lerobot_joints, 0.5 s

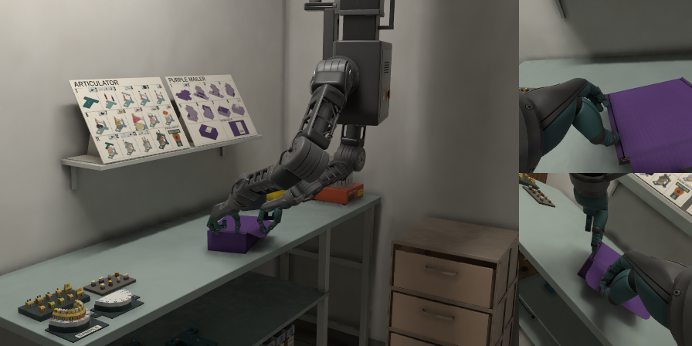R joints 2 3 -76 91 136 76 -100, 286 126 72, 18 2 -98, 98 4 19, 0, tips 16 48 120, 23 56 124, 5 52 122, -10 41 61. L joints 0 54 -45 110 8 -36 82, 411 204 85, 2 -41 -91, -98 -17 5, 53, tips 18 -10 124, 24 -79 125, 6 -77 125, -10 -41 61. Torso joints 588. Base. Camera -300 1972 671, 31 -93 -20, -95 -32 0
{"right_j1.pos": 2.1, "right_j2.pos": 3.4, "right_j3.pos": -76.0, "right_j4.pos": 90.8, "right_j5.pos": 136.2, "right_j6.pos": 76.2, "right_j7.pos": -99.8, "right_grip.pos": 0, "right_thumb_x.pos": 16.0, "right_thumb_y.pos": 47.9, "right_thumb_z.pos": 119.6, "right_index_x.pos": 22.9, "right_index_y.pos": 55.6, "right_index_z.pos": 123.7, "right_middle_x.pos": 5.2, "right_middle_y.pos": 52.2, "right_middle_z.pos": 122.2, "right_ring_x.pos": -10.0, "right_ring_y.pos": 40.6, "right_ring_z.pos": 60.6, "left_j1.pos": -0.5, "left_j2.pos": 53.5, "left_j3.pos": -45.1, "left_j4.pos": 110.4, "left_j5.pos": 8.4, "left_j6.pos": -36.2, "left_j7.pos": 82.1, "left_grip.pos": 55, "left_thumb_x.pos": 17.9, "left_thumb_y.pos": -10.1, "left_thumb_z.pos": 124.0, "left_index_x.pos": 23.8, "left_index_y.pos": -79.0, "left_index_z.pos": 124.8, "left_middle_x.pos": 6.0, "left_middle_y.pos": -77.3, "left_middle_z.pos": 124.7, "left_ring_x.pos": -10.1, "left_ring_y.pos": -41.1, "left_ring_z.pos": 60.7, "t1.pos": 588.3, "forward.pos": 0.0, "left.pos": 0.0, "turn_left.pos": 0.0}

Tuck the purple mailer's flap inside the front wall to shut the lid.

{"right_j1.pos": 2.2, "right_j2.pos": 2.9, "right_j3.pos": -75.7, "right_j4.pos": 85.8, "right_j5.pos": 135.7, "right_j6.pos": 72.8, "right_j7.pos": -96.9, "right_grip.pos": 10, "right_thumb_x.pos": 15.1, "right_thumb_y.pos": 34.6, "right_thumb_z.pos": 124.1, "right_index_x.pos": 23.9, "right_index_y.pos": 59.6, "right_index_z.pos": 125.7, "right_middle_x.pos": 6.3, "right_middle_y.pos": 58.9, "right_middle_z.pos": 125.8, "right_ring_x.pos": -10.0, "right_ring_y.pos": 40.6, "right_ring_z.pos": 66.5, "left_j1.pos": -1.8, "left_j2.pos": 51.5, "left_j3.pos": -45.0, "left_j4.pos": 109.0, "left_j5.pos": 4.8, "left_j6.pos": -35.9, "left_j7.pos": 83.0, "left_grip.pos": 39, "left_thumb_x.pos": 15.1, "left_thumb_y.pos": -16.3, "left_thumb_z.pos": 124.1, "left_index_x.pos": 23.8, "left_index_y.pos": -78.2, "left_index_z.pos": 124.8, "left_middle_x.pos": 6.0, "left_middle_y.pos": -78.0, "left_middle_z.pos": 124.7, "left_ring_x.pos": -10.1, "left_ring_y.pos": -41.7, "left_ring_z.pos": 59.7, "t1.pos": 587.1, "forward.pos": 0.0, "left.pos": 0.0, "turn_left.pos": 0.0}
